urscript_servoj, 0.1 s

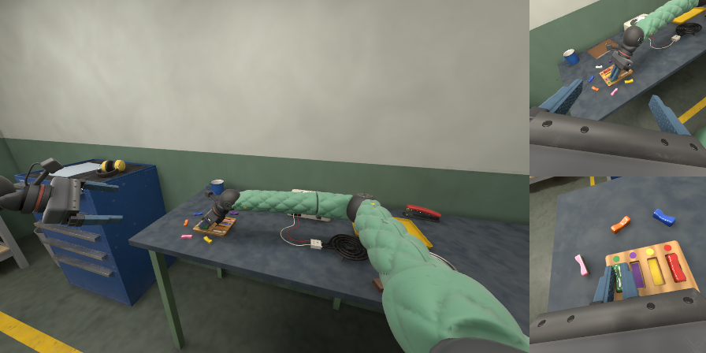R joints 78 49 -83 104 -108 45 13, 877 -135 883, 50 51 -70, 71 -70 0, 13. L joints 52 38 -26 118 87 -73 144, 736 107 1124, 31 -83 -46, -91 -12 -40, 110. Torso joints 566. Camera 145 -46 1366, 82 -46 -34, -49 -87 0
servoj([1.3683, 0.8564, -1.4514, 1.8203, -1.8794, 0.7867, 0.2262]) # right
rq_move(225) # right
servoj([0.9136, 0.6588, -0.4472, 2.0595, 1.5233, -1.2786, 2.5137]) # left
rq_move(0) # left
set_torso([0.566])

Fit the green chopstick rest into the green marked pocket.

servoj([1.3625, 0.8574, -1.4527, 1.8216, -1.8857, 0.7825, 0.2283]) # right
rq_move(234) # right
